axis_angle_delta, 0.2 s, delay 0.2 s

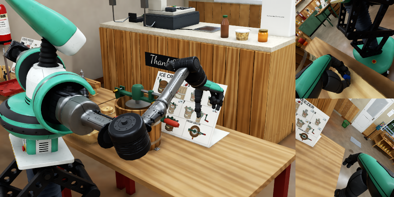R 521 -302 333, 5 2 -100, 98 21 5, 71, tips 14 4 124, 24 89 126, 6 90 126, -10 41 67, -21 39 59. L 243 351 65, -2 0 -100, 9 100 0, 8, tips 14 -35 124, 25 -57 126, 7 -59 125, -10 -40 61, -21 -40 55. Base. Camera -166 -1287 846, 39 85 -36, 90 -44 -4

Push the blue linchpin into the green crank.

right position: 0.0 0.0 0.0; gripper: 7.0; thumb: 0.0 -0.1 0.0; index: 0.0 0.1 0.0; middle: 0.0 0.0 0.0; ring: 0.0 0.0 0.0; little: 0.0 0.0 0.0
left position: -0.1 -0.1 2.1; gripper: 0.0; thumb: 0.2 -0.9 -0.3; index: -0.2 0.6 -0.2; middle: 0.0 0.5 -0.2; ring: 0.0 0.0 -0.3; little: 0.0 0.0 -0.2
base: 0.0 0.0 0.0
